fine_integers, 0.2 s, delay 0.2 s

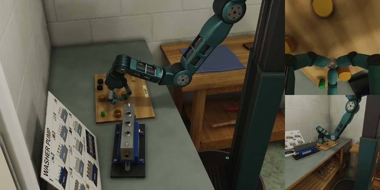R 546 52 52, 0 0 -100, -62 79 0, 18, tips 0 -18 136, 15 8 136, -14 8 136. Base. Camera 333 1253 934, 6 -82 -57, -100 -7 -2
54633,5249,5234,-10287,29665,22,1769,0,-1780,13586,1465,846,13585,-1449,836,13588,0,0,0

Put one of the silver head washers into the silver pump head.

54539,5728,11400,-10478,29587,20,285,0,-829,12934,115,-4,12534,-99,37,12537,-8,0,2
